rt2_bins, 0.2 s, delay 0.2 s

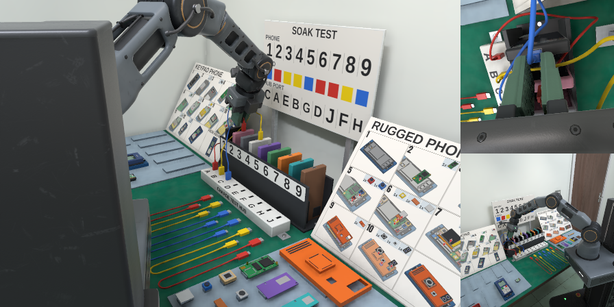R 549 -360 978, 38 14 -91, 36 -93 1, 11. Base. Camera -461 -154 1307, 90 -16 -39, -18 -98 0

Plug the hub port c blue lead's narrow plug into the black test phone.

0 128 130 125 128 128 128 255 128 128 128
